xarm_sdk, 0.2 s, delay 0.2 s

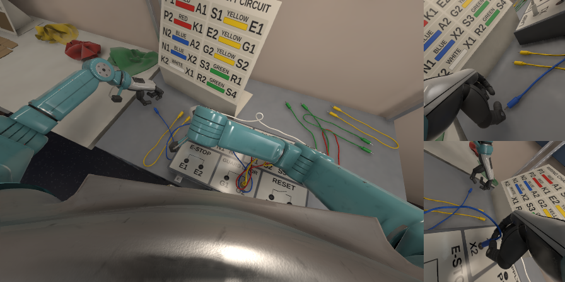R 379 85 921, 8 -6 -100, 91 41 5, 0, tips 17 36 106, 19 54 109, 6 45 63. L 526 331 858, 0 0 -100, -68 74 0, 10, tips 18 -29 107, 18 -65 108, 6 -43 74. Base. Camera 125 9 1354, 44 6 -90, 14 -99 0
right.set_servo_cartesian([378.8, 85.3, 920.7, 177.3, 4.9, 113.8])
right.set_gripper_position(0)
right.move_thumb(17.0, 36.1, 106.4)
right.move_index(19.3, 53.7, 108.7)
right.move_middle(6.5, 44.5, 63.0)
left.set_servo_cartesian([526.1, 330.8, 857.6, -179.9, -0.1, -137.3])
left.set_gripper_position(87)
left.move_thumb(18.0, -29.1, 106.8)
left.move_index(17.5, -64.7, 107.8)
left.move_middle(6.2, -43.2, 74.2)
base.move(0.0, 0.0, 0.0)

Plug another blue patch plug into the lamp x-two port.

right.set_servo_cartesian([379.4, 85.6, 915.1, 177.3, 4.9, 113.8])
right.move_thumb(18.4, 46.9, 100.5)
right.move_index(21.0, 42.8, 102.2)
right.move_middle(6.5, 44.6, 62.9)
left.set_servo_cartesian([526.1, 330.9, 857.6, -179.9, -0.2, -137.3])
left.set_gripper_position(88)
left.move_thumb(17.8, -28.4, 106.9)
left.move_index(17.4, -64.3, 107.7)
left.move_middle(6.2, -43.2, 74.4)
base.move(0.1, 0.0, 0.0)
